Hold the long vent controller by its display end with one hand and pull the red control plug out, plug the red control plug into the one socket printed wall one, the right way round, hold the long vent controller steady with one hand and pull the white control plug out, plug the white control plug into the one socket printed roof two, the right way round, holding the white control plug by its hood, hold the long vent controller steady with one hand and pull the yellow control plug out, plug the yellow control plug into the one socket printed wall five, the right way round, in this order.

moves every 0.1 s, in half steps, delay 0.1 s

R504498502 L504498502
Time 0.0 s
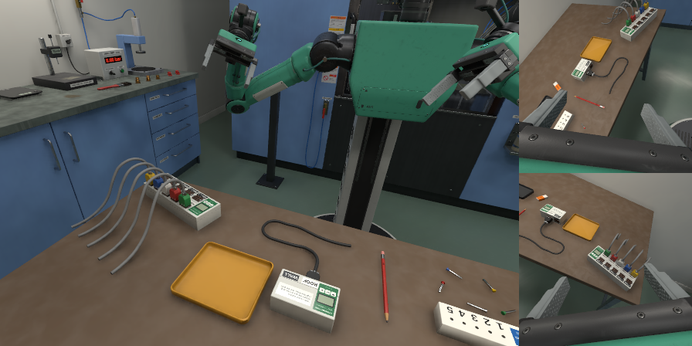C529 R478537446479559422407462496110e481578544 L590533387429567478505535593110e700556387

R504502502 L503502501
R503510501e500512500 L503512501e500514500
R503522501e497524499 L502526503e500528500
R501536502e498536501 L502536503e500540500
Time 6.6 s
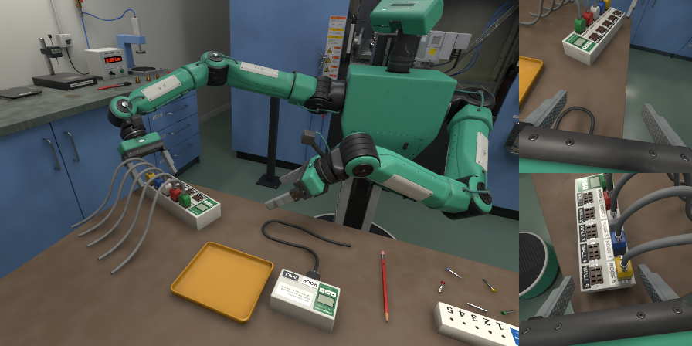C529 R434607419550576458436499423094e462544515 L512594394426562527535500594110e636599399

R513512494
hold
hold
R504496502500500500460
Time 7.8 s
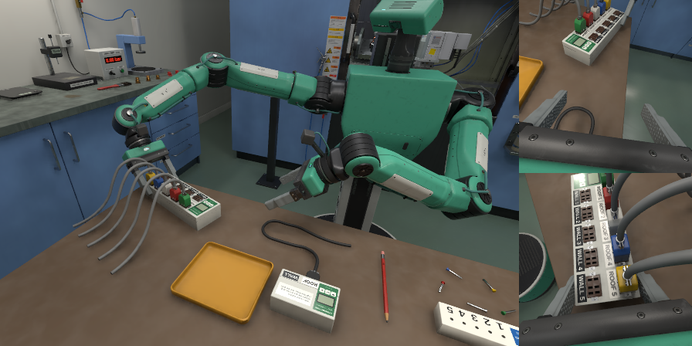C529 R436610417549576458436499423078e462544514 L512594394426562527535500594110e636599399

hold
R502496503
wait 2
R521496499500494500500
R540496496500486500500
R557496492500480500500
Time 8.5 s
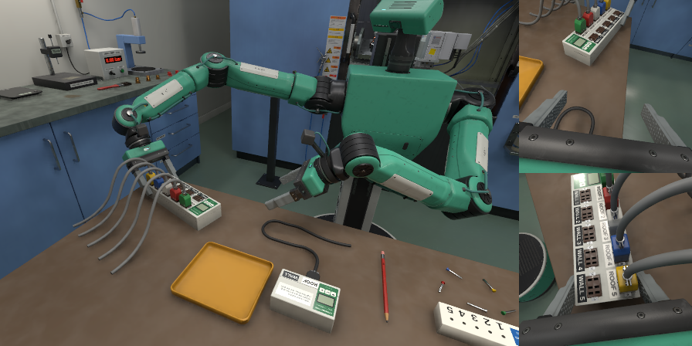C529 R438610417551576459438499422078e462544514 L512594394426562527535500594110e636599399

R563496491500478500500
R563496491500478500500
R563496491500478500500
R563496491500478500500
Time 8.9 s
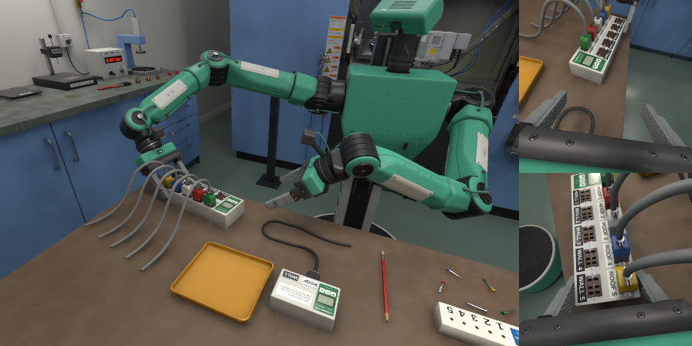C529 R449610415556576467449499414078e463542512 L512594394426562527535500594110e636599399

R561496492500476500500
R552496493500480500500
R542496495500486500500
R523496499500492500500
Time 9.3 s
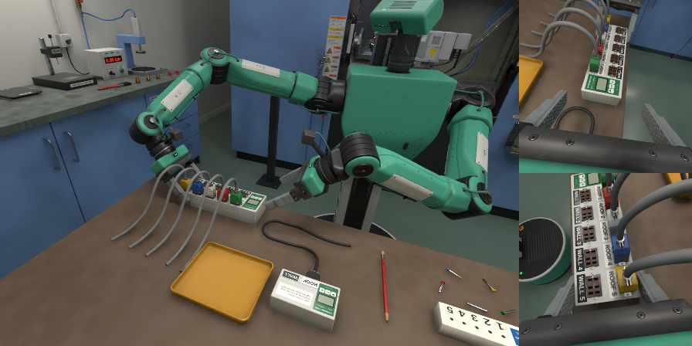C529 R461610412560576476464499407078e463540508 L512594394426562527535500594110e636599399

R508496502
hold
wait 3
R503494501
hold
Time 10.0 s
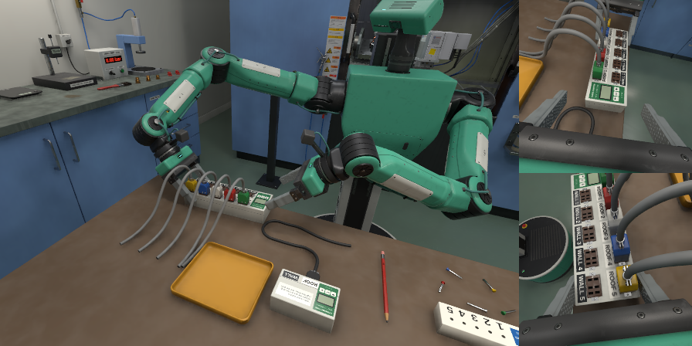C529 R464610412561576478467499406078e464539507 L512594394426562527535500594110e636599399

hold
hold
R504494502500500500518 L494508509501500502500
R502492503 L481522515
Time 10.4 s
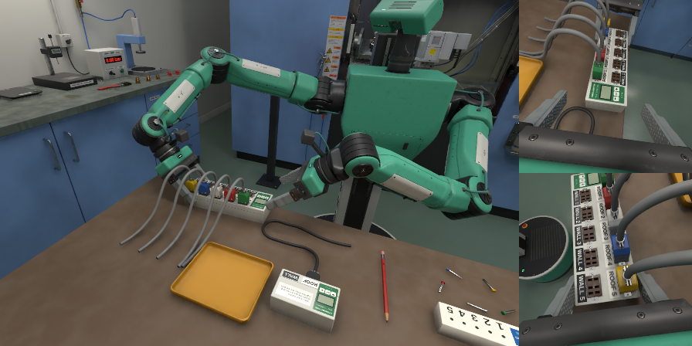C529 R464610412561576478467499406086e464539507 L511595395426561527535500594110e636600399

R490480506501500502500 L474530519501500502500
R476468511502500503500 L471532518
R466446514502500506500 L470528516
R460430516503500508460 L473524513
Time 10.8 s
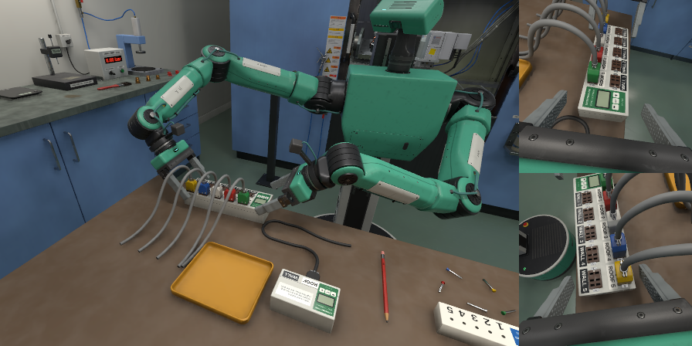C529 R459603413559578479467499406096e464537509 L505602398426561528535500594110e631602403

R468414509505502511460 L474522514
R481406500507500515460 L474522514
R497402492506500517465 L476520511
R514406484506500520500 L479516508
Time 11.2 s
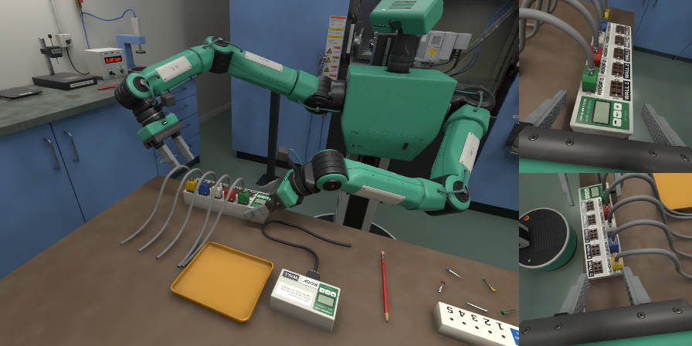C529 R454586414552583481467500406039e466531508 L499607401426561528535500594110e628602406

R543434475507500522500 L490508506e489494505
R572466464507500519500 L498500504501500502460e497494499
R588486459506500517500 L503498501501500502460
R589500458505500516500 L503498501500500500460
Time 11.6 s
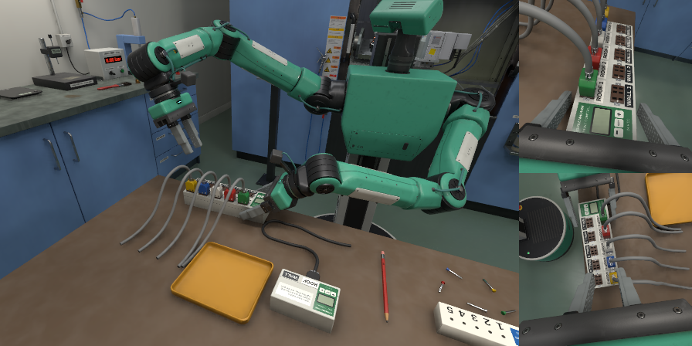C529 R467574406538591486466499406033e473516504 L497609401425560528535499594078e626601407

R580520466506500513500 L502496503500500500460
R564540474504500510500e519478462 L502496503500500500490
R544556484 L502496503500500500490
R528568492 L502496503500500500490
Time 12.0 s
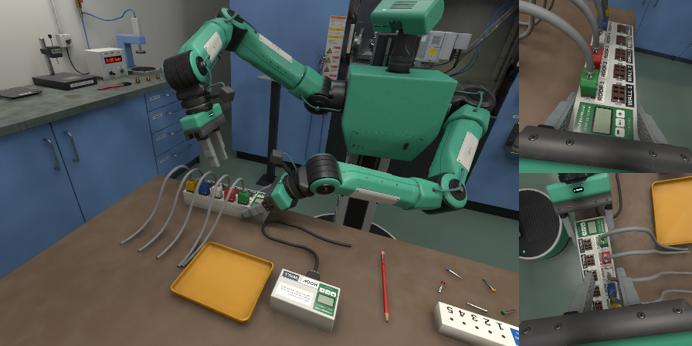C529 R481582399531594489467500406033e477511497 L497609401425560528535500594078e626601407

R521574496
R521570496
R518554495
R513538499
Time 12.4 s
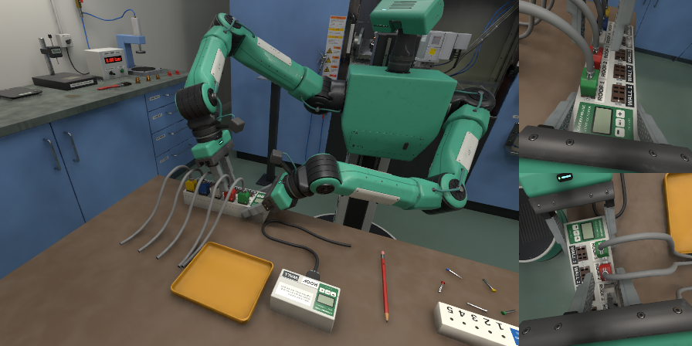C529 R485598398531594489467500406033e475515493 L496609401425560528534500594078e626601407

R509518499
R504504502
hold
hold
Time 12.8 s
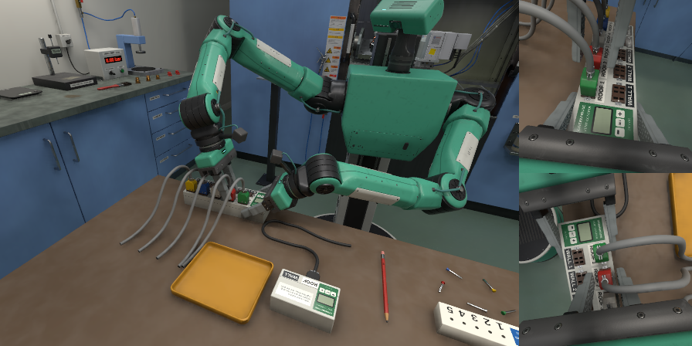C529 R486600398531594488467499406033e475516492 L496609402425560528534500594077e626601407

hold
hold
L504496502
L504494502
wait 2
R503500501501500502494 L502508503
R504502500501500502467 L498520504
L498522504
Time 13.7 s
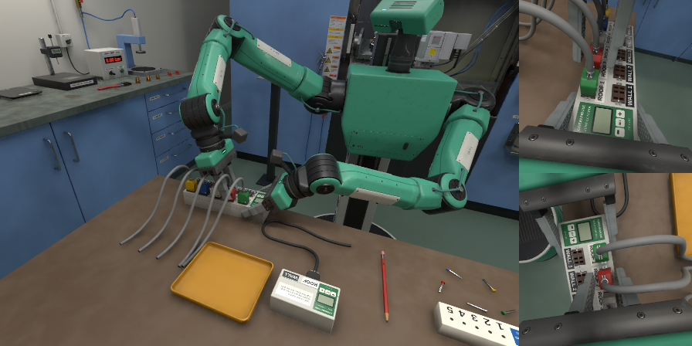C529 R486601397531595489467500406020e475516492 L496609402425560528534500594078e626601407

hold
hold
R503502501
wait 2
R501496502
R501490502
R501486502
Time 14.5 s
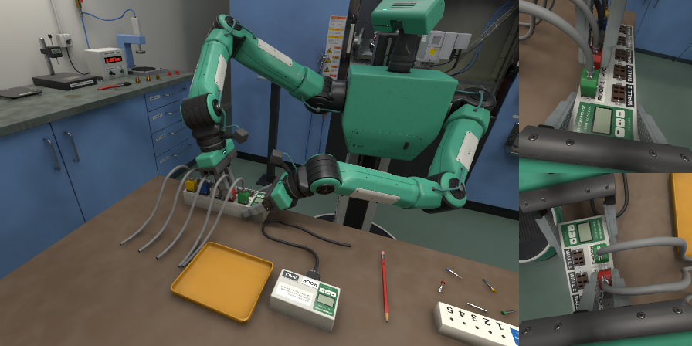C529 R486601397530595489467499406017e475516491 L496609402425560528534500594077e625601407

R503482501
R503478501
R504474500
R503470498
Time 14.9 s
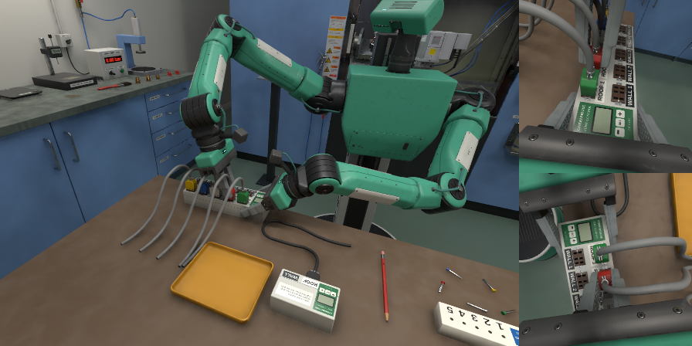C529 R486600398530595489466500406017e476515492 L496609402425559529535500594077e626601407

R503468498
hold
R503486501
R499502503500500500500
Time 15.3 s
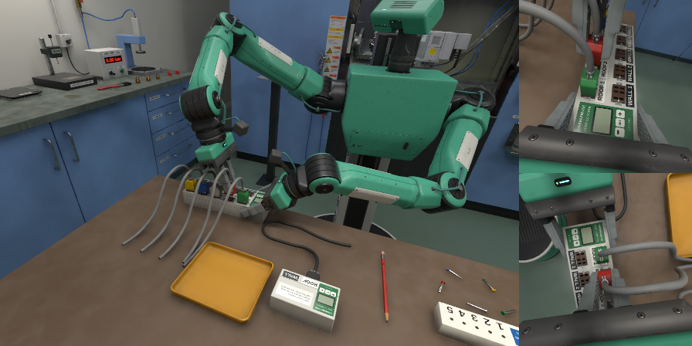C529 R486596397530595489467499406017e476514492 L496609402425560528535500594078e625601407

hold
hold
R509496514
R519494526
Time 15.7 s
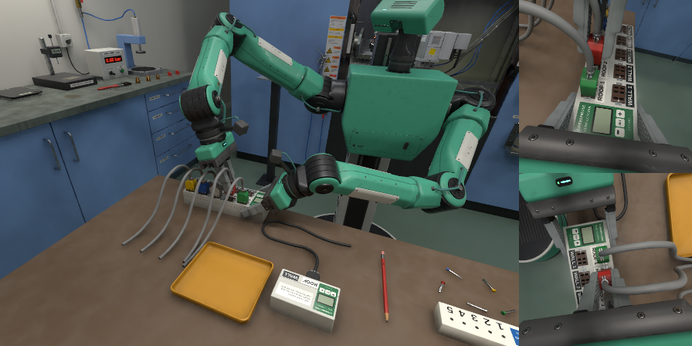C529 R486596398530595489467499406017e476514494 L496609402425560528535500594077e625601407

R529494531
R537496529501502502500
R540500518
R538502504500500500500
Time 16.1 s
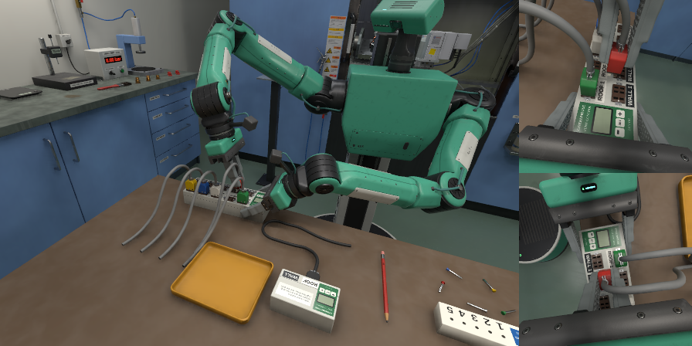C529 R493595404529595488466499406017e476512499 L496609402425560528535500594077e625601407

R528506499
R518506498
hold
R503500501
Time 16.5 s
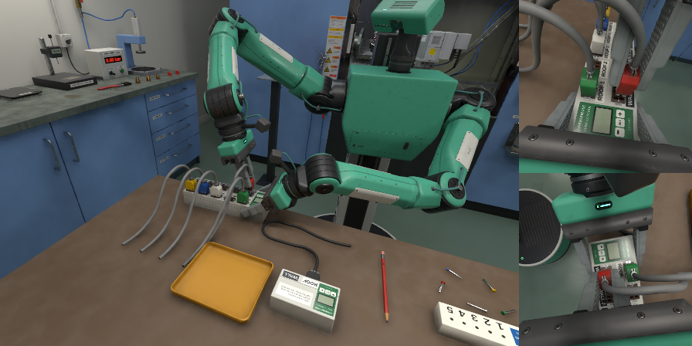C529 R498597404530595489466499406017e477511498 L496609402425560528535500594078e625601407

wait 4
R500500500
R499502498
hold
hold
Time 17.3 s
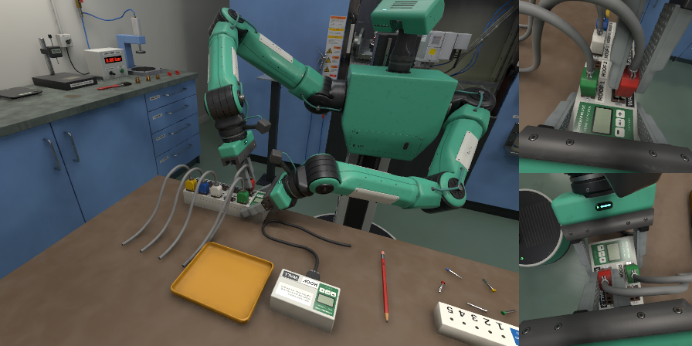C529 R498597404530595489466499406017e477511497 L496609402425560528535500594077e625601407

hold
R501504502
R500510500
R500516500
R503522501
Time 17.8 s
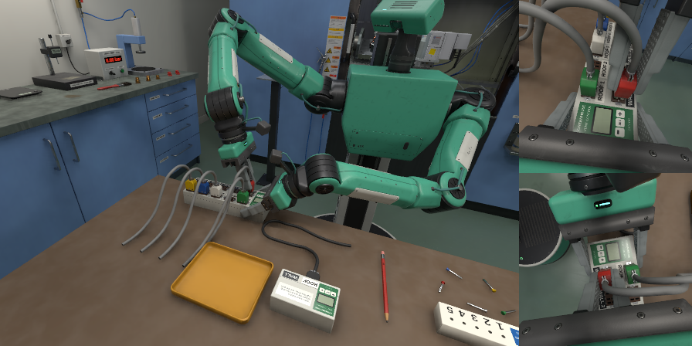C529 R498598404530595488466499406017e477512497 L496609402425560528535500594077e625601407

R503528501
R503532501
R501532502
R501526502
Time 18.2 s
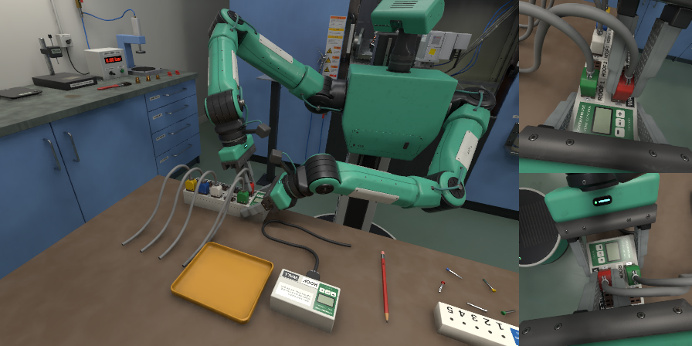C529 R498601404529595488466499406017e476513496 L496609402425560528535500594077e625601407

R501510502
R501498502
R501496502
hold
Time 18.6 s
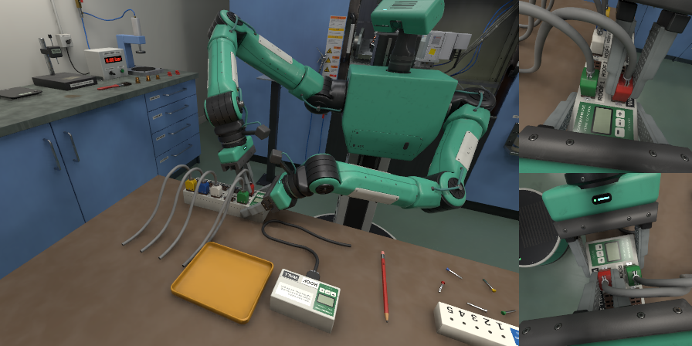C529 R498601404530595488466499406017e476513497 L496609402425560528535500594077e625601407

hold
R503496501500500500512
hold
hold
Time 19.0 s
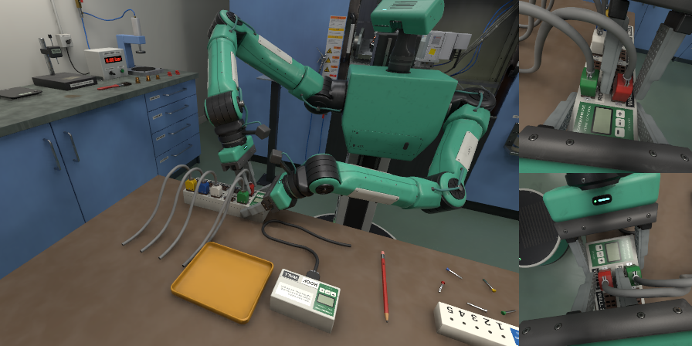C529 R498600404530595488466499406029e476513497 L496609402425560528535500594077e625601407

hold
R497490502 L501514502
R492474503 L504502502
R489452505 L504496502500500500514
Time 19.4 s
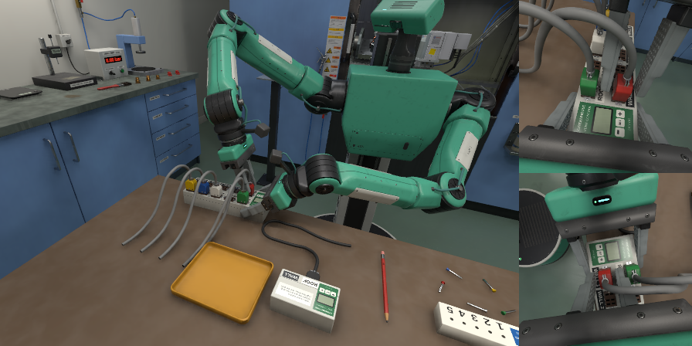C529 R497598404530595488466499406029e476512498 L496609402425560528535500594077e626601407

R486426509 L504494502
R480412510 L496490505
R469408508e511480517 L483488511502500503500
R448426504500500500504 L471490514e477476508
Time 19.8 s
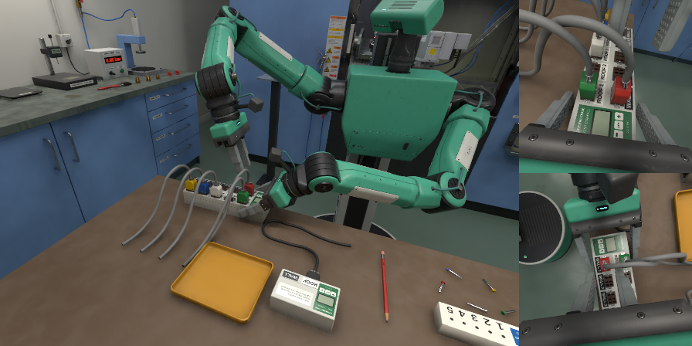C529 R491580405530595488466499406029e478508504 L494607403424559528535500594091e624600408

R424460496502500499500 L470494512499500503500e478468502
R414496491 L478496509e482474502
R424524489 L490500504e490488504
R453546489 L500498500500500500460
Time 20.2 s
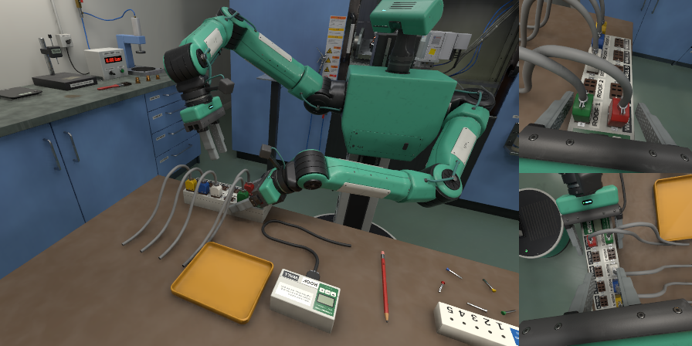C529 R476577404531594488466500406033e477510502 L489607405424558528535500594091e621596408

R490566492 L504498502500500500460
R516576495 L504498502501500502460
R523576495 L504498502501500502490
R521566496 L504498502500500500490
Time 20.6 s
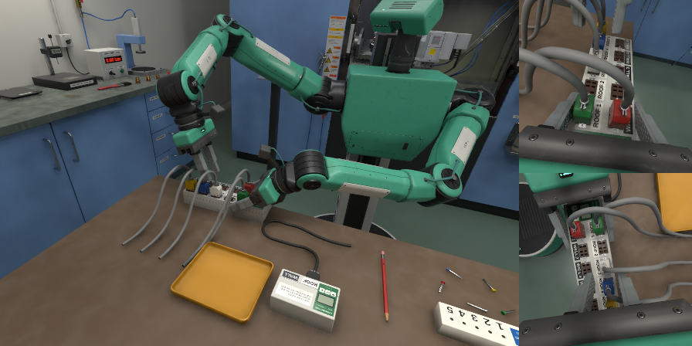C529 R474592402531594489466500406033e474515498 L489607405424558528535500594077e621595408

R515546498500500500500 L504498502500500500490
R510526501
R506510501
hold
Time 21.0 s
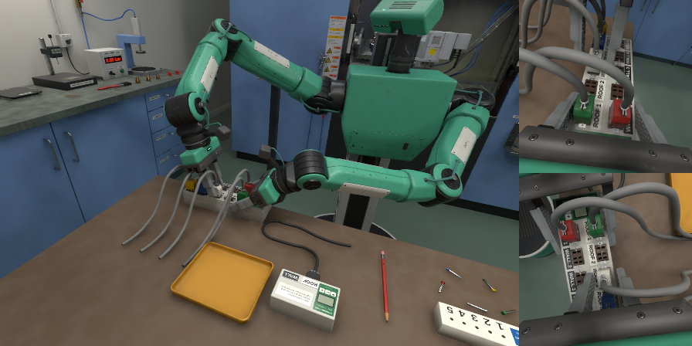C529 R476601401531594489466500406033e473518495 L489607405424558528535500594077e621595408

hold
R504500502500500500494 L499510503
R505500504500500500467 L498522504
R502500503 L498524504
hold
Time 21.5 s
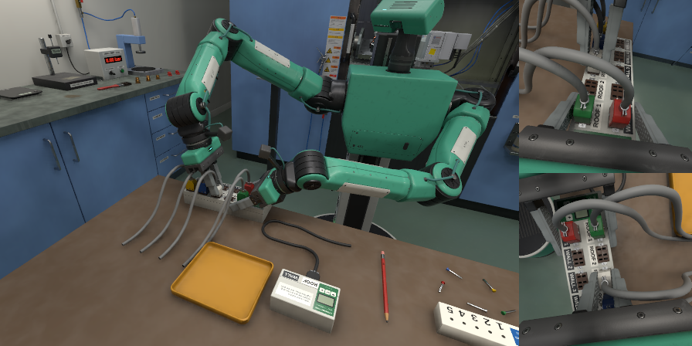C529 R477601401530595489466500406017e473518495 L489607405424558529535500594077e620595408

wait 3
R499496503
R499490503
R499486503
R500482500
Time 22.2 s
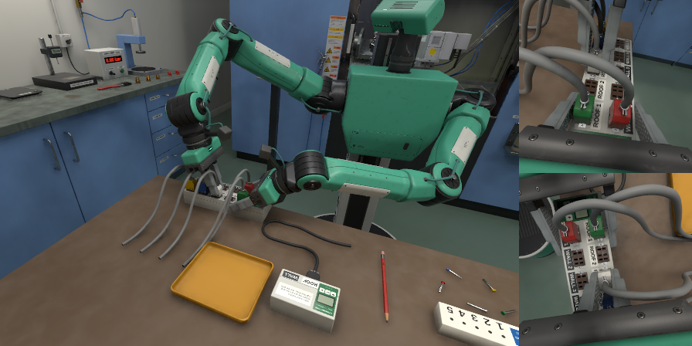C529 R477601401531595489466500406017e473519496 L489607405423557529535500594077e620595408

R500480500
R502478499
R502476499
R502474499
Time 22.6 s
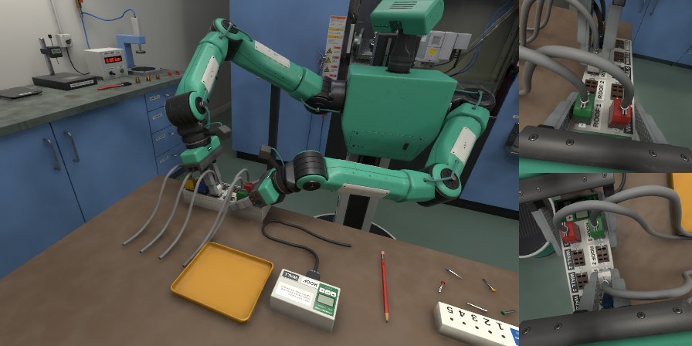C529 R476600402531595489466500406017e473518496 L489607405423557529536500593077e620595408

R503474501
R503482501
L498524501
R498500501
